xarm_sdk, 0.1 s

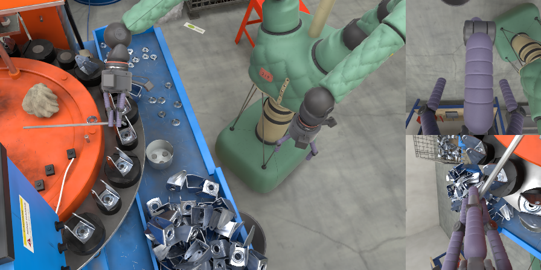R 865 -110 1067, 58 57 -58, 28 -81 -52, 13. L 481 276 964, 0 0 -100, 0 -100 0, 102. Camera 1125 430 1940, -40 -33 -85, -71 70 6
right.set_servo_cartesian([865.1, -109.9, 1067.2, -138.1, -38.6, -10.3])
right.set_gripper_position(107)
left.set_servo_cartesian([480.5, 275.6, 964.0, 179.9, 0.2, 0.0])
left.set_gripper_position(850)

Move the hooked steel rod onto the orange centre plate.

right.set_servo_cartesian([825.9, -102.3, 1077.5, -140.1, -39.1, -1.3])
right.set_gripper_position(2)
left.set_servo_cartesian([483.7, 270.2, 972.1, 180.1, 0.2, -3.1])
left.set_gripper_position(517)
